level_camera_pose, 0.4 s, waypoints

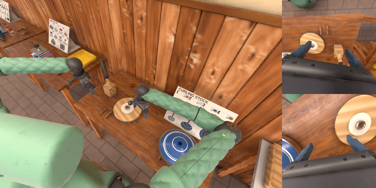R -14 857 559, -10 99 -7, -63 -1 78, 110. L -366 701 651, 9 99 7, -62 0 78, 110. Base. Camera 1015, -1 76 65, 100 1 0
R497714390490599493437499578110 L409675413509599507438500578110 B500500500

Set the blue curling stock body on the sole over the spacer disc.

R525714367480598494469500595110 L441689399519598506467500594110
